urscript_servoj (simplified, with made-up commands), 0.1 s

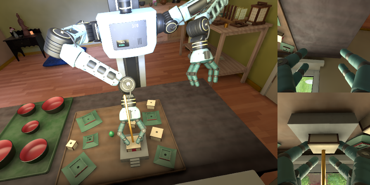R joints 102 15 -127 93 52 -55 13, 597 -62 62, 65 -4 -76, 6 100 0, 51, tips 19 -33 131, 19 33 131, -19 19 129, -19 -19 129. L joints -20 120 22 132 83 -57 -23, 461 276 195, 47 4 -88, -10 99 0, 67, tips 19 42 131, 19 -42 131, -19 -42 131, -19 42 131. Torso joints 593. Base. Camera 943 -47 567, -78 6 -62, 14 99 -8
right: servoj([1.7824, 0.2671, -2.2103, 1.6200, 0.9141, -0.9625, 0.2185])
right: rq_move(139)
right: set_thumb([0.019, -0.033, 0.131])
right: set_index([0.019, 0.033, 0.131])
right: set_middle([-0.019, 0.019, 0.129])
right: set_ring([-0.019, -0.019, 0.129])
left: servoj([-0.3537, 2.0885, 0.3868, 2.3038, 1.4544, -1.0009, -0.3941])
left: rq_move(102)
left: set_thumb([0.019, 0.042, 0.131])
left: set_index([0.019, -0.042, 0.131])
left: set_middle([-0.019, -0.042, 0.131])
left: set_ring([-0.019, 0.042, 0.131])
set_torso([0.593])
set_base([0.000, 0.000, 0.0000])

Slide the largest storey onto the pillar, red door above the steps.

right: servoj([1.7738, 0.2641, -2.2119, 1.6126, 0.9085, -0.9594, 0.2210])
right: rq_move(173)
right: set_thumb([0.019, -0.028, 0.131])
right: set_index([0.019, 0.024, 0.130])
right: set_middle([-0.019, 0.025, 0.131])
right: set_ring([-0.019, -0.025, 0.131])
left: servoj([-0.3561, 2.0900, 0.3878, 2.3018, 1.4552, -0.9996, -0.3947])
set_base([0.000, 0.000, 0.0002])
